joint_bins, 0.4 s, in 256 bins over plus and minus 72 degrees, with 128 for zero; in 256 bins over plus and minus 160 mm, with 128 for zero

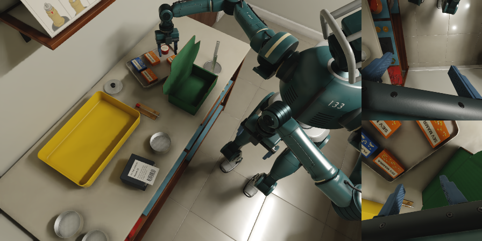R joints 82 113 -93 80 106 -82 -95, 203 -665 172, 9 17 -98, -87 49 1, 69. L joints 97 8 -77 101 -80 103 -85, 350 -40 314, 0 0 -100, 0 100 0, 110. Torso joints 415. Base. Camera 786 5 1071, -36 -33 -88, -74 67 5

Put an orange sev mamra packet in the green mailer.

132 130 107 109 135 133 74 159 128 128 128 128 128 128 128 255 128 128 128 128
